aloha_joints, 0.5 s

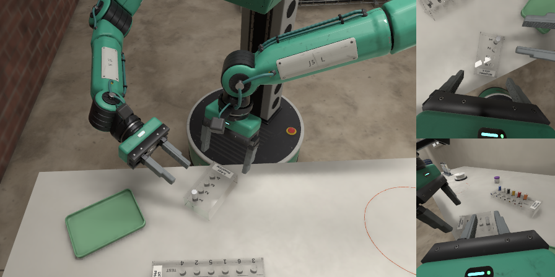R joints 63 -2 -67 54 -63 45 -71, 687 251 106, 0 95 -30, 100 2 4, 40. L joints 110 55 -124 112 80 -62 62, 586 305 90, 26 2 -97, 4 -100 -1, 100. Torso joints 586. Camera 951 566 706, -48 -41 -77, -61 79 -4
[1.920, 0.954, -2.160, 1.959, 1.394, -1.089, 1.078, 0.91, 1.103, -0.031, -1.162, 0.939, -1.100, 0.778, -1.246, 0.36, 0.586]

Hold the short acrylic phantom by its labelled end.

[1.920, 0.954, -2.160, 1.959, 1.394, -1.089, 1.078, 0.91, 1.076, -0.050, -1.135, 0.907, -1.072, 0.774, -1.265, 0.36, 0.586]
